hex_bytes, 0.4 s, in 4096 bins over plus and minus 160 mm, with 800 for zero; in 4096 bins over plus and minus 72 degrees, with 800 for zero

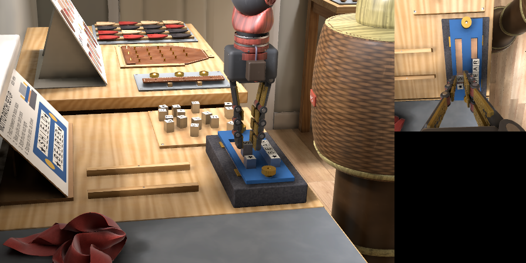R 103 465 1178, 0 100 1, 98 -1 18, 18. Camera 555, 1 36 93, 100 -1 0

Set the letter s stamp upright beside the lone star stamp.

80D80280F7FD7FA804E78
